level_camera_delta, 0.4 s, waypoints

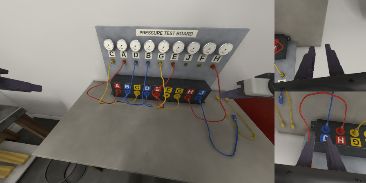R 400 286 289, 10 79 60, -99 1 15, 26. L -394 221 262, -4 77 64, -100 0 -6, 26. Base. Head -4 42. Camera 485, 0 67 74, 100 0 0

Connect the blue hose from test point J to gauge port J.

R629591491505531499500 L500500500 B500500500 E500500
